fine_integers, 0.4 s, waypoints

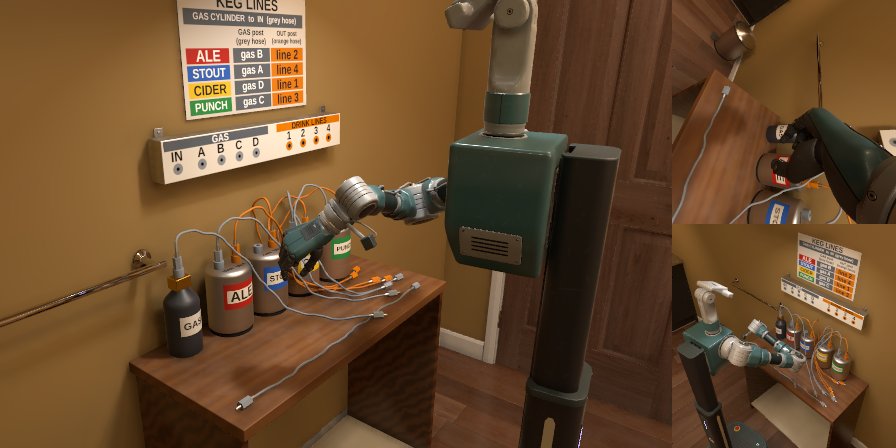R 460 52 241, 42 -21 -88, 48 88 2, 16, tips 15 25 124, 15 69 126, 6 44 74, -10 41 66, -21 39 59. Base. Camera -152 961 727, 46 -83 -32, -87 -49 1
46011,5218,24128,6713,25758,-1365,1634,1475,2483,12440,1541,6853,12571,632,4380,7409,-1002,4068,6581,-2102,3884,5932,0,0,0

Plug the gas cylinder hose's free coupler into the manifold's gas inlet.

40456,-6813,21257,12667,25183,-4374,1587,1410,2495,12442,1529,6798,12513,627,4395,7421,-1005,4059,6515,-2067,3889,5948,0,-4,1
